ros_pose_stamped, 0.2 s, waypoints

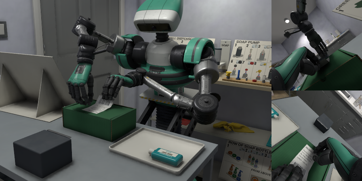R 585 -7 118, -24 5 -97, 95 23 -23, 6, tips 15 36 125, 21 57 125, 4 58 125, -13 58 121, -28 60 110. L 504 5 114, 75 4 -66, -66 2 -75, 0, tips 15 -40 123, 20 -52 124, 4 -51 124, -12 -48 121, -28 -50 109. Base. Camera 1253 696 408, -78 -57 -25, -59 81 2
right_pose: {position: {x: 0.5848, y: -0.0075, z: 0.1184}, orientation: {x: -0.619, y: -0.776, z: 0.058, w: 0.110}}
right_gripper: {position: 0.0060}
right_thumb: {thumb_x: 0.0150, thumb_y: 0.0364, thumb_z: 0.1247}
right_index: {index_x: 0.0210, index_y: 0.0573, index_z: 0.1252}
right_middle: {middle_x: 0.0039, middle_y: 0.0575, middle_z: 0.1254}
right_ring: {ring_x: -0.0126, ring_y: 0.0578, ring_z: 0.1212}
right_little: {little_x: -0.0277, little_y: 0.0603, little_z: 0.1096}
left_pose: {position: {x: 0.5039, y: 0.0050, z: 0.1143}, orientation: {x: -0.644, y: 0.646, z: -0.272, w: 0.307}}
left_gripper: {position: 0.0000}
left_thumb: {thumb_x: 0.0152, thumb_y: -0.0399, thumb_z: 0.1227}
left_index: {index_x: 0.0201, index_y: -0.0516, index_z: 0.1242}
left_middle: {middle_x: 0.0038, middle_y: -0.0514, middle_z: 0.1244}
left_ring: {ring_x: -0.0125, ring_y: -0.0482, ring_z: 0.1214}
left_little: {little_x: -0.0277, little_y: -0.0503, little_z: 0.1095}
base: {forward: 0.0000, left: 0.0000, turn_left: 0.000}

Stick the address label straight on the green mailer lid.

right_pose: {position: {x: 0.5858, y: -0.0026, z: 0.1171}, orientation: {x: -0.619, y: -0.776, z: 0.057, w: 0.109}}
right_gripper: {position: 0.0056}
right_thumb: {thumb_x: 0.0151, thumb_y: 0.0364, thumb_z: 0.1247}
right_index: {index_x: 0.0210, index_y: 0.0575, index_z: 0.1252}
right_middle: {middle_x: 0.0039, middle_y: 0.0569, middle_z: 0.1252}
right_ring: {ring_x: -0.0126, ring_y: 0.0576, ring_z: 0.1211}
right_little: {little_x: -0.0276, little_y: 0.0603, little_z: 0.1096}
left_pose: {position: {x: 0.5038, y: 0.0047, z: 0.1141}, orientation: {x: -0.644, y: 0.646, z: -0.272, w: 0.307}}
left_thumb: {thumb_x: 0.0164, thumb_y: -0.0462, thumb_z: 0.1204}
left_index: {index_x: 0.0200, index_y: -0.0470, index_z: 0.1225}
left_middle: {middle_x: 0.0040, middle_y: -0.0494, middle_z: 0.1235}
left_ring: {ring_x: -0.0125, ring_y: -0.0490, ring_z: 0.1214}
left_little: {little_x: -0.0278, little_y: -0.0511, little_z: 0.1095}
